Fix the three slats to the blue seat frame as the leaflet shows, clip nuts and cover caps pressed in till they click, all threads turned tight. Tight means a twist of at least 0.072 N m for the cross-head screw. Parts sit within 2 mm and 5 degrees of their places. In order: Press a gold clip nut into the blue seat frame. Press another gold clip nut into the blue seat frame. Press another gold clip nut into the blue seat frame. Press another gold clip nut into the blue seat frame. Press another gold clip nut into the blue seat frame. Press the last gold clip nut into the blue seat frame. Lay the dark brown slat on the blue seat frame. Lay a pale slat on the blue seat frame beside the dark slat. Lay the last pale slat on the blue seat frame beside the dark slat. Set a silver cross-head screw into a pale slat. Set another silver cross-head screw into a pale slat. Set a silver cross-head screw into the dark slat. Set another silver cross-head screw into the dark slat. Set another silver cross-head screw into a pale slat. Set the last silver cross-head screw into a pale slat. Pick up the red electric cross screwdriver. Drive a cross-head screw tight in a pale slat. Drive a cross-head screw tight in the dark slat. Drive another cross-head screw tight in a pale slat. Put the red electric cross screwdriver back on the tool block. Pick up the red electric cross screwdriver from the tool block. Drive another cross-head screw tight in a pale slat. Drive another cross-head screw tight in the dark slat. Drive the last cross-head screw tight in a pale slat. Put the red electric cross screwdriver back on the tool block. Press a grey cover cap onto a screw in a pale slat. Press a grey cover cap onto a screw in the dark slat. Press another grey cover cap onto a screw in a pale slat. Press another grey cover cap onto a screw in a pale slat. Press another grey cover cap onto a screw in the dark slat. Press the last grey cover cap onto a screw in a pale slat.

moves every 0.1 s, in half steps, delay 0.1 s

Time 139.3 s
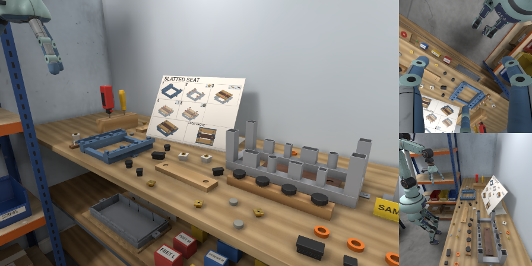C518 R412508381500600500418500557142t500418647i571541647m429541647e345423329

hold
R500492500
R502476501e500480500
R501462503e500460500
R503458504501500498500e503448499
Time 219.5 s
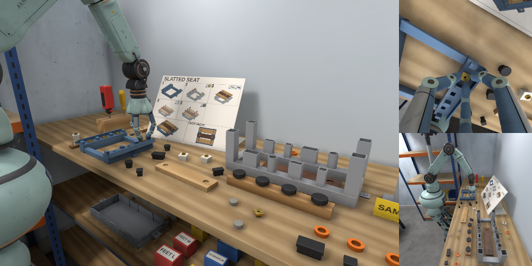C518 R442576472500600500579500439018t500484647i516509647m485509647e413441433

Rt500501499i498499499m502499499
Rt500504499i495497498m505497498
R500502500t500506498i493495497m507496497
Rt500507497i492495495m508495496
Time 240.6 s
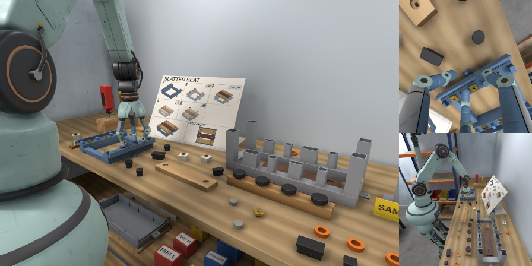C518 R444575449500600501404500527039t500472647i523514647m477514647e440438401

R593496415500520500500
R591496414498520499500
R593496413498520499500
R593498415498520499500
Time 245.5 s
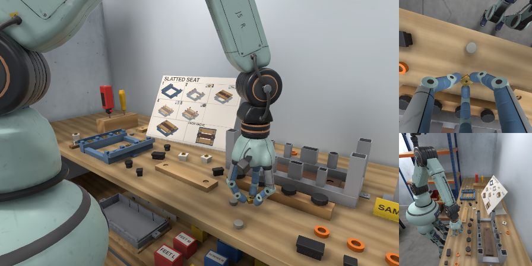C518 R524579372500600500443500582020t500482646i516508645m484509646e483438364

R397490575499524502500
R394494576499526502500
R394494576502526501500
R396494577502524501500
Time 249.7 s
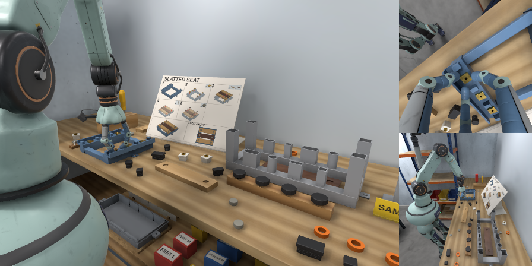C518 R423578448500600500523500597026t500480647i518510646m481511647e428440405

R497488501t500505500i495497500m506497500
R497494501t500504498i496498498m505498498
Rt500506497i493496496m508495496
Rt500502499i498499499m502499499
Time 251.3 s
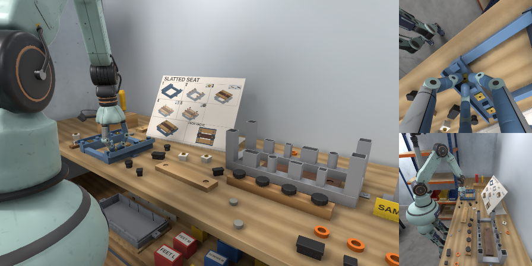C518 R423579448501600501523499597012t500485646i513507647m489506644e427441405

Rm497502503
Rm497503504
R498516499t500493501i506503500m490507504
R498506499t500479500i516509499m477514503
R499494497t500463499i526515500m462523502
R508474497t500465498i524514500m456526500
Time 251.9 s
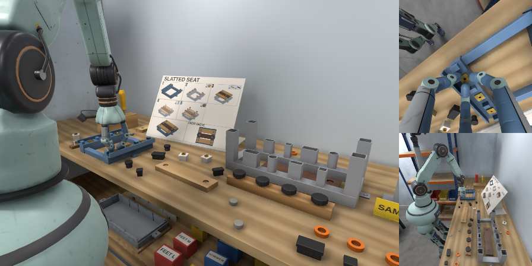C518 R422579448501600500523500597031t500477645i521512647m480511646e427440404

R520456492499502502500t500466499m479512498
R539434489500504500500t500490500m493502499
R558416487500506500500t500504502m506496501
R571414484500506500500t500509502m508496501
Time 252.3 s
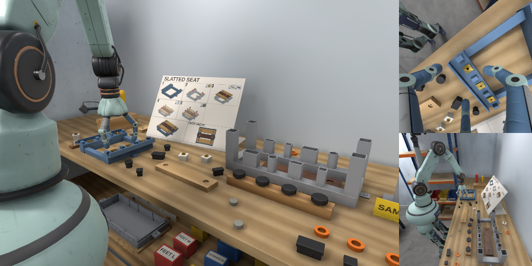C518 R427569447500600500524500597091t500443645i540523647m451528646e430435398

R578424483500508500500m506497501
R588440482500508500500t500503500m503498500
R595458481499508497500
R605476479499510497500
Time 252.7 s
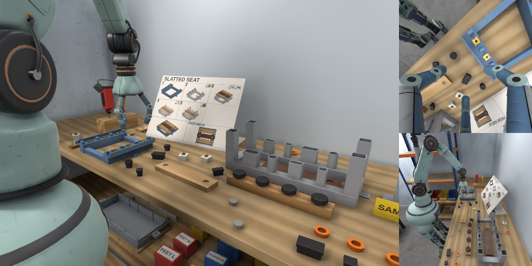C518 R446552443500600501530499595080t500452646i541524647m458524647e438425383

R615488477501510498500
R620496476501510498500
R620500476499510497500
R623500475499512497500
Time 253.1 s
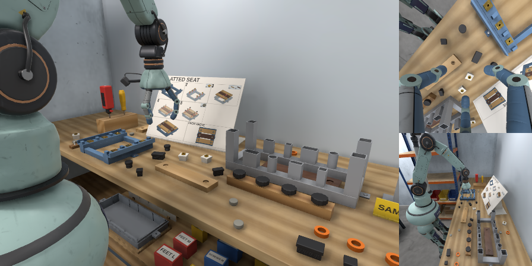C518 R468549438500600502536498593080t500452646i541524647m459524647e444425380

R624500476501512498500
R624502476501512498500
R624502476501510498500
R624502476501510498500
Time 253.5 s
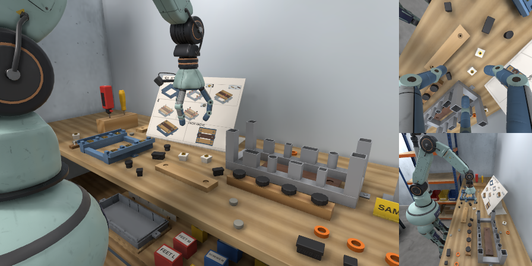C518 R494549433501600502544498590080t500452646i541524647m459524647e455428380

R623502475501512498500
R621502474501512498500
R623500475499510497500
R624500476499510497500
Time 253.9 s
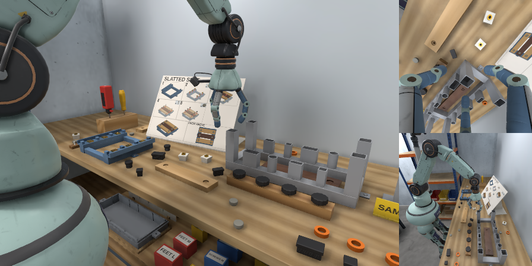C518 R524549426501600503552497585080t500452646i541524647m459524647e471437379

R624502476501512498500
R620510476502512496500
R612518478502510496500
R597534482501508498500
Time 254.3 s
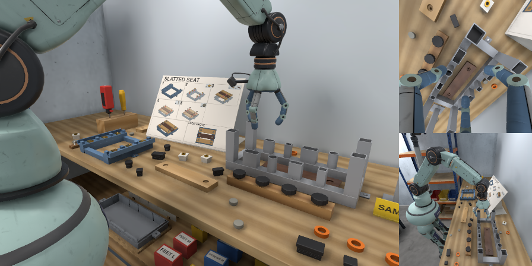C518 R551551420502600503559497581080t500452646i541524647m459524647e486448379

R580550484501508498500
R564570488501506498500
R548580493501504498500
R527572496
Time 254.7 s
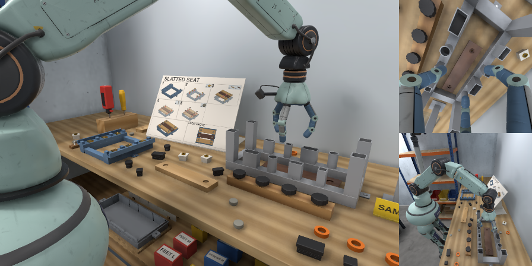C518 R567563417502600503563496578080t500452646i541524647m459524647e497464380

R511550501
R502526501
hold
hold
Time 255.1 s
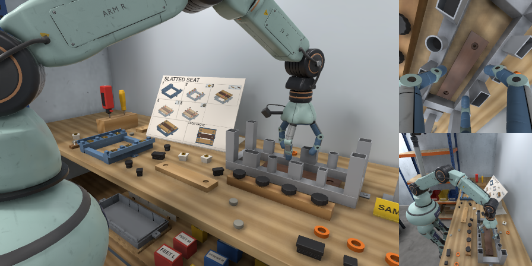C518 R570572417502600503563496577080t500452646i541524647m459524647e499468380

hold
R502518501
R502538501
R502552501
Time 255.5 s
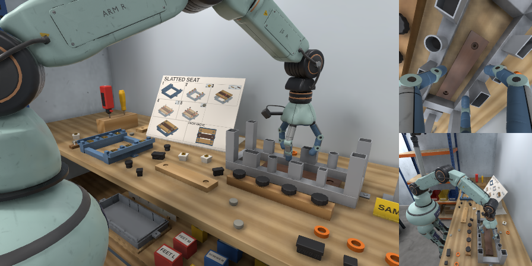C518 R570573417503600503563496577080t500452646i541524647m459524647e500469380

R504552502
R502544501
R500532500
R500522500
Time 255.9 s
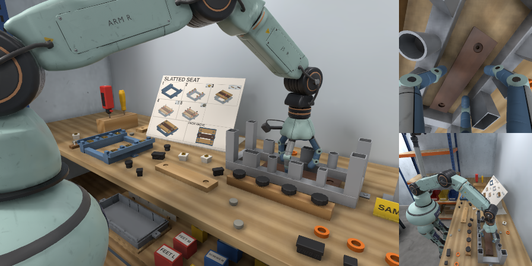C518 R570584417502600503563496577080t500452646i541524647m459524647e502477382

R500518500
R500510500
hold
Ri499501500
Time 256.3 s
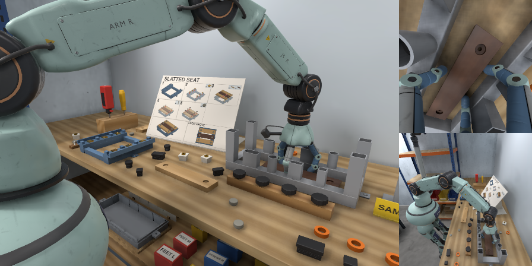C518 R570587417503600503563496578079t500453646i542523647m458524646e503478382

hold
Rt500506500i494498500m505497500
Rt500512500i489495500m511494500
Rt500512500i489495500
Rt500499500i489494500
Rt500501500i493494500m500499500
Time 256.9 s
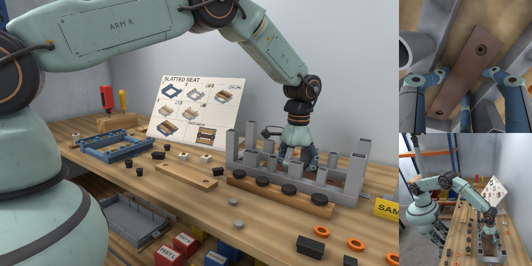C518 R570588417503600503563496577065t500459647i534521647m466521647e503478382

Rt500518495i484487493m518487493
Rt500535487i470480482m534478482
Rt500545478i461473470m543472469
Rt500545477i470473476m530473477
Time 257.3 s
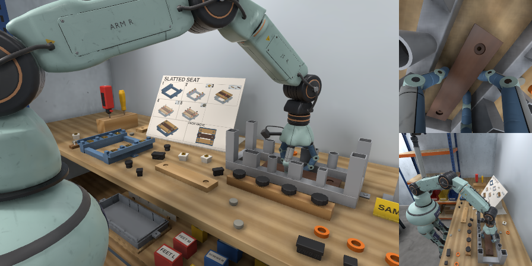C518 R570588417503600503563496577050t500458647i521518644m478519644e503478382

Rt500546478i476474478m523475479
Ri483475483m515475485
Ri483474483
Ri481475481m518475482
